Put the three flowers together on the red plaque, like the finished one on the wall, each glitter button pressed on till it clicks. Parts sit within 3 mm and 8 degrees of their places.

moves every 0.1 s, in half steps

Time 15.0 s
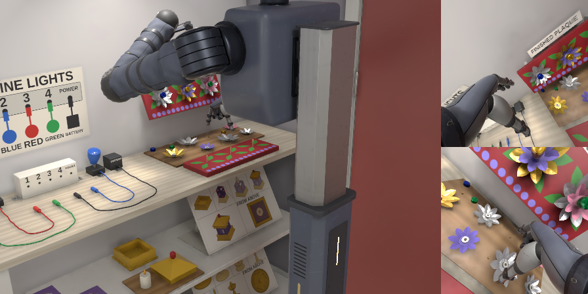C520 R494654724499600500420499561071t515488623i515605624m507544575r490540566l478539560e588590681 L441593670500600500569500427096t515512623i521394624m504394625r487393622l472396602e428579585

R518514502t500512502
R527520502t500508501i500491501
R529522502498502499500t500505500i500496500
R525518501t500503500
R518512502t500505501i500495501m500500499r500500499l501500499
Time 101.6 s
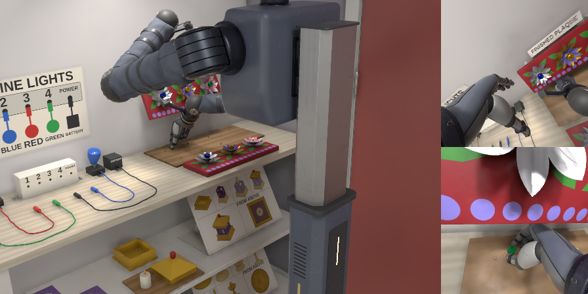C520 R448666706467594492479500598009t516529625i515563626m506544574r490540566l478539560e548610665 L441593670500600500569500427096t515512623i521394624m504394625r487393622l472396602e428579585

Ri500497500
Rt500506498i501494498m500500499r500500499l500500499
Rt500510497i501490497m500500497r500500497l501500498
R500502500l501501497
R505494496t500511497i501490497m500500497r500500497
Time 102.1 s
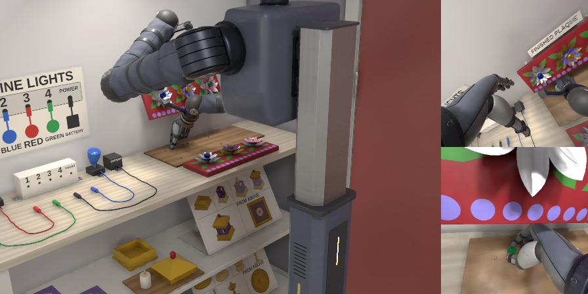C520 R448666706467594492479500598007t516530625i515561626m506544572r491540564l479539558e548610665 L441593670500600500569500427096t515512623i521394624m504394625r487393622l472396602e428579585

R511484490m500500497r500500497l501500497e518498509
R521472478t500508498i501493498m500500497r500500497l500500498e533500511
R532464463t500506499i501494499m500500497r500500497l500500498
R543458453i501494498m500500497r499501499l500501499
R548456452t501507498i501493498l500501499
